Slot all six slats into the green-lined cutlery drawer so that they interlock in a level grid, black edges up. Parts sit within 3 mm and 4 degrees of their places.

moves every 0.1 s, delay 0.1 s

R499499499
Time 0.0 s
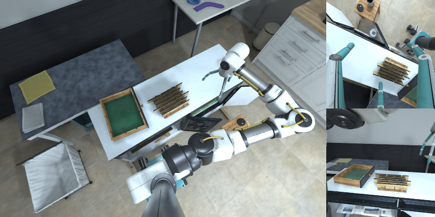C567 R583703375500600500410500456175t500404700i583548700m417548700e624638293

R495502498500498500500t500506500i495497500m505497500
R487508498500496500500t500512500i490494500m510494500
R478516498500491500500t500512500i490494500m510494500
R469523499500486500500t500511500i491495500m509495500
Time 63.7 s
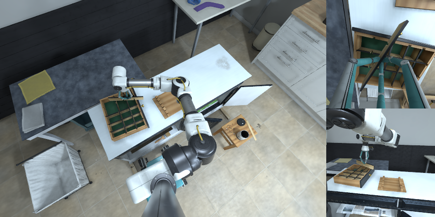C567 R423750380493600495515496401000t500493698i502505699m496505698e516679359

R458509503501483501500
R475509501
R488506500
hold
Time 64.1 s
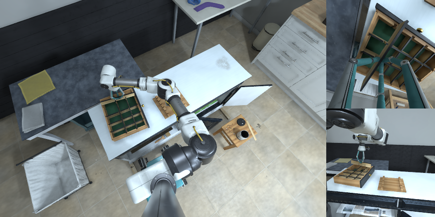C567 R408753382493600493538496408000t500493698i502505699m496505698e500677355

hold
hold
hold
R499503498500498500500
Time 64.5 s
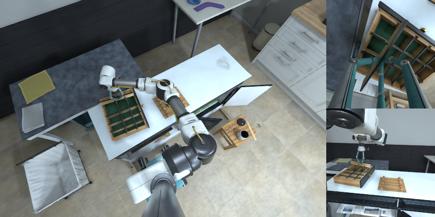C567 R407754383493600494539497408000t500493698i502505699m496505698e498677354

R499509498500497500500
R498517498
R499522499
R500520499
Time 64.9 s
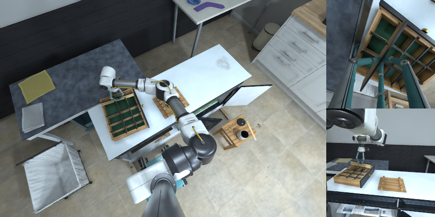C567 R406757383493600494541497409000t500493698i502505699m496505698e498678354

R502517499
R502514499
R501514499
hold
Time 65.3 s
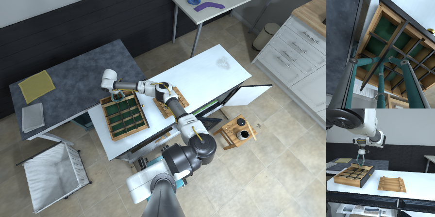C567 R406763383493600494542497409000t500493698i502505699m496505698e497682352

R501507499
hold
hold
hold
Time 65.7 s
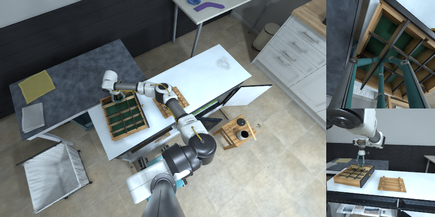C567 R406766383493600494542497409000t500493698i502505699m496505698e497683352

R500505499500500499500
R498510499499500497500
R497515499
R498518498500500497500
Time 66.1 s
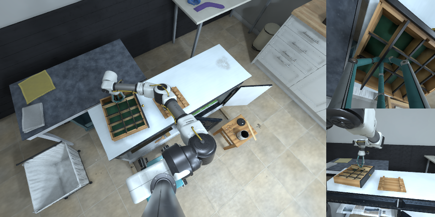C567 R406767383494600493542496409000t500493698i502505699m496505698e495683351

R499519498e487503493
R499517498
R499514499
R500511499
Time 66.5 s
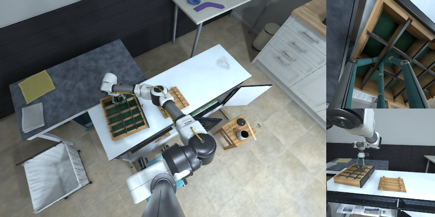C567 R406773383496600493542495409000t500493698i502505699m496505698e491684349

hold
R500503498
hold
hold
R500503498500500499500t500521491i475483486m526484486
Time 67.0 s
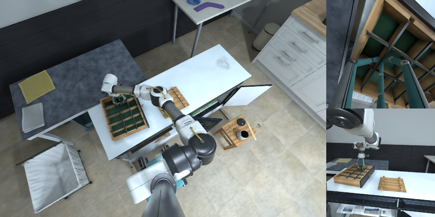C567 R405775383496600493542496409000t500493698i502505699m496505698e490685348

R500502498t500499500i500500501m500500501
R500501498i501500500m499500500
R500499498t500499500i501500500m499500500
R500490498t500499500i501500499m499500499
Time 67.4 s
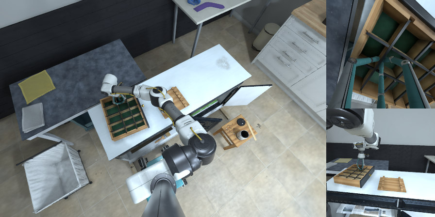C567 R406775383497600493542495409005t500490698i504507700m494507699e489685348

R501478498t500498499i501501499m499501499
R505462498501500500500t500491500i510504500m492503500
R513450497t500484501i518507500m487506501
R531450496502500499500t500482501i519508500m483508501
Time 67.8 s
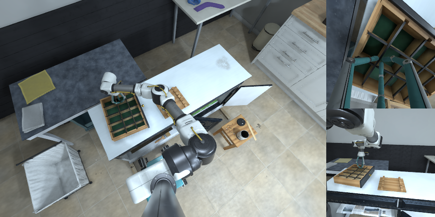C567 R407768382497600494542496409017t500483698i510509699m489509699e492683350

R548456494502500499500t500488501i513506500m487506500
R562467492503500498500t500495500e569491525
R569475490503500498500m497501500e571492521
R569480490i501500500
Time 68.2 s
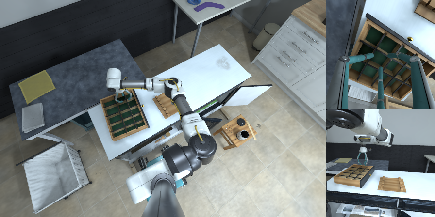C567 R422754381498600497541499409049t500468699i527516699m473516699e510679358

R565483490502500498500
R553487491
R538490493
R522494495
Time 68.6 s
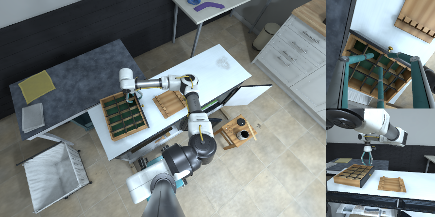C567 R442749378499600500541501409050t500468699i527516699m473516699e532677362

hold
hold
hold
hold
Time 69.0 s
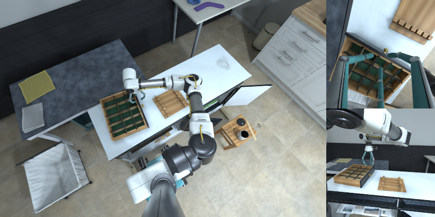C567 R446748377500600500541500409050t500468699i527516699m473516699e537676362

hold
hold
hold
hold
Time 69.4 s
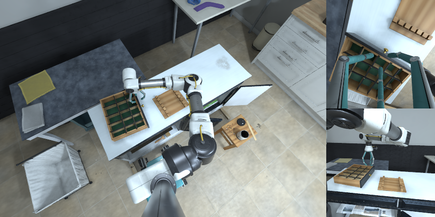C567 R446748377500600500541500409050t500468699i527516699m473516699e537676362

hold
hold
hold
hold
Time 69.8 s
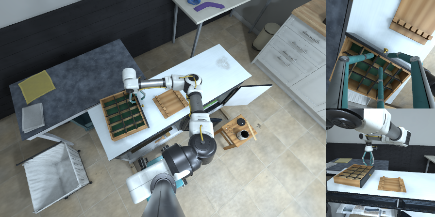C567 R446748377500600500541500409050t500468699i527516699m473516699e537676362

done
